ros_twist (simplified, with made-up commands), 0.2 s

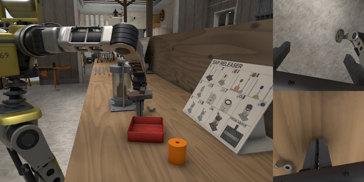R 409 -340 14, 0 0 -100, -91 41 0, 4. L 160 554 252, 0 0 -100, 0 -100 0, 110. Base. Camera -244 -986 342, 68 70 -23, 71 -70 -1

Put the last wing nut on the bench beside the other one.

right_twist: {linear: {x: 0.000, y: 0.000, z: 0.004}, angular: {x: 0.00, y: 0.00, z: 0.00}}
right_gripper: {position: 0.000}
left_twist: {linear: {x: 0.000, y: 0.000, z: 0.000}, angular: {x: 0.00, y: 0.00, z: 0.00}}
left_gripper: {position: 0.110}
cmd_vel: {linear: {x: 0.000, y: 0.000}, angular: {z: 0.00}}
